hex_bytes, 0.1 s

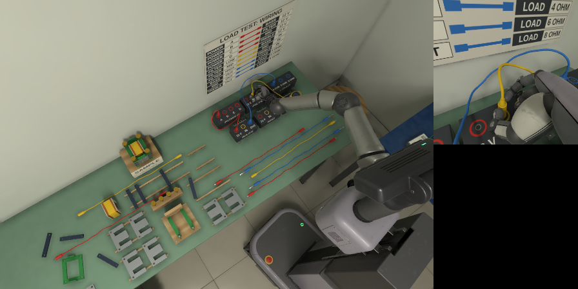R 182 1250 805, -67 71 22, 32 1 95, 8, tips 16 25 91, 16 53 92, 6 37 53, -8 36 47. Base. Camera 1329, 1 92 40, 100 -1 0

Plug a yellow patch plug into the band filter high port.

800800800800800800E748008008008008008008007FB80C800800800800800800
